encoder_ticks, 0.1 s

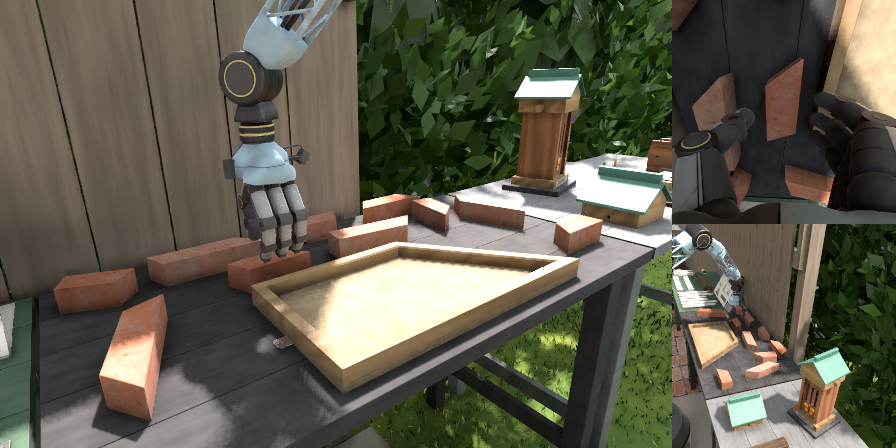R joints 44 50 23 92 -26 43 -143, 701 -344 90, 0 0 -100, -69 72 0, 80, tips 0 -53 176, 30 50 178, 0 50 178, -30 50 178. Torso joints 504. Base. Camera 471 365 363, 13 -94 -33, -99 -13 -4
2551,2616,2314,3098,1749,2542,427,80,0,-53,176,30,50,178,0,50,178,-30,50,178,504,0,0,2048

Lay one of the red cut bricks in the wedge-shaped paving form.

2545,2636,2307,3092,1740,2528,428,71,0,-49,176,30,45,178,0,45,178,-30,45,178,504,0,0,2048
